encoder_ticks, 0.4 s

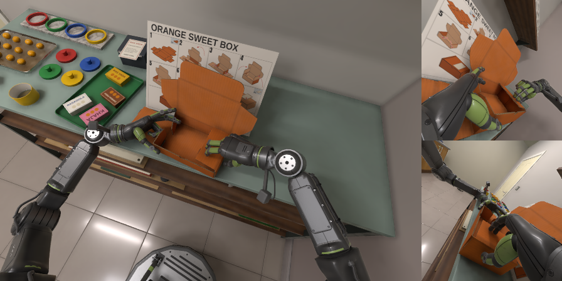R joints 87 17 -83 66 134 -54 -60, 536 88 937, -1 41 -91, -5 91 41, 53, tips 15 13 124, 24 81 125, 6 81 125, -10 40 66, -21 39 59. L joints 17 48 -3 86 131 -54 0, 512 275 928, 1 -99 -12, -98 2 -21, 96, tips 7 3 123, 27 -143 97, 0 -121 125, -10 -37 59, -21 -38 54. Torso joints 309. Base. Camera 299 24 1510, 43 18 -89, 49 -87 6
3038,2241,1101,2796,3575,1438,1362,53,15,13,124,24,81,125,6,81,125,-10,40,66,-21,39,59,2241,2592,2010,3031,3540,1430,2046,96,7,3,123,27,-143,97,0,-121,125,-10,-37,59,-21,-38,54,309,0,0,2048

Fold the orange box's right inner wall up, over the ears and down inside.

3071,2197,1043,2756,3556,1423,1386,53,15,13,124,24,80,125,6,80,126,-10,40,66,-21,39,59,2241,2593,2007,3031,3538,1430,2052,96,6,2,123,27,-143,97,-3,-119,125,-10,-37,58,-21,-38,55,310,0,0,2048
